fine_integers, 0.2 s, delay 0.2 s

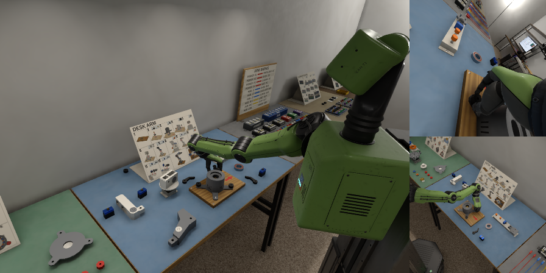R 395 -549 40, -10 18 -98, -84 -54 -1, 10, tips 11 30 124, 18 64 126, 6 45 69, -10 42 62. Base. Camera 312 532 826, 12 -88 -46, -98 -16 6
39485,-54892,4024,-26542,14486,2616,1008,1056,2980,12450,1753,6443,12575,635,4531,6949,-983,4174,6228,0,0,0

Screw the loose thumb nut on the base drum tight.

39504,-54892,4037,-26542,14502,2624,1733,1330,2483,12445,1653,6921,12593,634,4526,6911,-980,4173,6193,2,0,1
